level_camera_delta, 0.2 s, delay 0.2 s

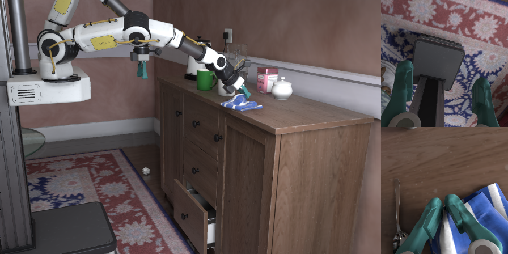R 220 264 1396, 66 67 34, 45 0 -89, 2. L -206 214 1550, 0 100 0, 39 0 -92, 72. Camera 1109, 0 28 96, 100 -1 0

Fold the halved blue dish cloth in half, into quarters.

R497499504506498508498 L500500500500500500500
